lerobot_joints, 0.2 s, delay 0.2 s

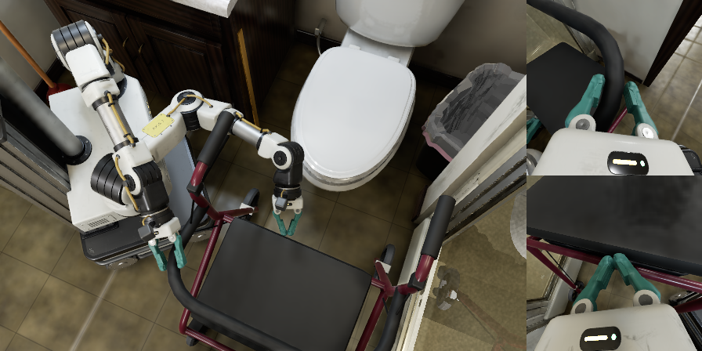R joints -44 103 -99 104 -123 -69 52, 410 -410 589, -29 -76 -59, -95 30 7, 0. L joints -73 26 8 87 -144 -12 -68, 138 -429 741, -2 -85 -53, -91 24 -34, 27. Torso joints 255. Camera 298 -684 1687, 9 37 -93, 94 -33 -4
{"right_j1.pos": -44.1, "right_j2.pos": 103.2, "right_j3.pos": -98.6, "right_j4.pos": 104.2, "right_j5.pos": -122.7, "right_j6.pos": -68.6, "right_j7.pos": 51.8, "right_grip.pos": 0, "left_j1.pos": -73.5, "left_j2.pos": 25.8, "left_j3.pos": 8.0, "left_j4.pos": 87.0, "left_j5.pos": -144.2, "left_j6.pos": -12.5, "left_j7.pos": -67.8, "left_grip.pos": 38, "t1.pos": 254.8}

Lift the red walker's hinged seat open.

{"right_j1.pos": -43.3, "right_j2.pos": 102.4, "right_j3.pos": -99.7, "right_j4.pos": 105.0, "right_j5.pos": -123.6, "right_j6.pos": -68.4, "right_j7.pos": 50.2, "right_grip.pos": 1, "left_j1.pos": -73.6, "left_j2.pos": 25.7, "left_j3.pos": 6.9, "left_j4.pos": 87.2, "left_j5.pos": -144.5, "left_j6.pos": -12.5, "left_j7.pos": -67.1, "left_grip.pos": 0, "t1.pos": 254.8}
